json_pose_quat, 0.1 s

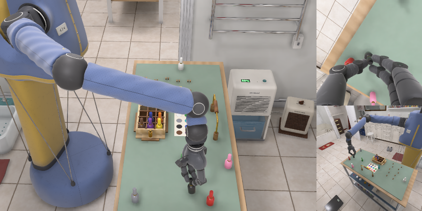R 934 -501 100, 1 0 -100, -77 64 -1, 4, tips 0 -14 175, 15 15 178, -15 10 176. Base. Camera 1114 -1448 1309, -24 71 -66, 95 32 0
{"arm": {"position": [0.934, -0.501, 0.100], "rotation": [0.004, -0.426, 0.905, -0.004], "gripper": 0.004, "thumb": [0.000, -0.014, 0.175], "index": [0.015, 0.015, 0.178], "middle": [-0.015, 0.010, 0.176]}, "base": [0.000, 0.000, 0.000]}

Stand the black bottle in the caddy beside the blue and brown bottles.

{"arm": {"position": [0.902, -0.470, 0.122], "gripper": 0.000, "thumb": [0.000, -0.008, 0.173], "index": [0.015, 0.007, 0.176]}}
